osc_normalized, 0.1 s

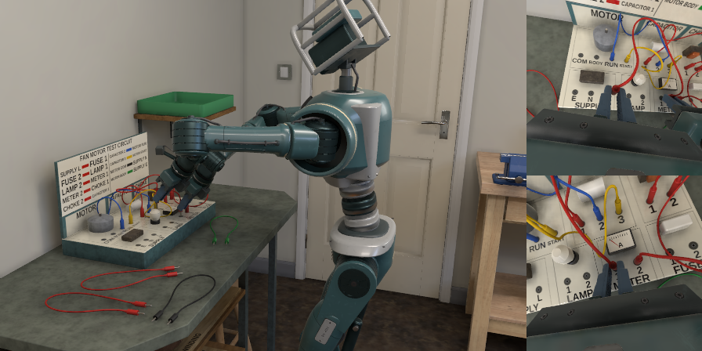R 572 -65 94, 57 -6 -82, -10 -100 1, 11. L 564 107 178, 64 -9 -76, -15 -99 0, 11. Base. Camera -239 1539 701, 30 -91 -27, -95 -32 1

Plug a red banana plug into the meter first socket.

[0.000, 0.000, -0.008, 0.000, 0.000, 0.000, 1.00, 0.000, 0.000, 0.000, 0.000, 0.000, 0.000, 1.00, 0.000, 0.000, 0.000]
